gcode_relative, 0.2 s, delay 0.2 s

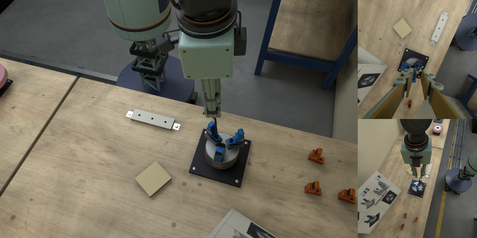R 508 -632 254, 7 6 -100, -24 97 4, 24. Camera 582 -992 778, -22 48 -85, 95 32 -6

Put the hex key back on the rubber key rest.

G91 G1 X-0.5 Y-3.3 Z-5.1 A1.0 B-2.4 C15.4 S24.0
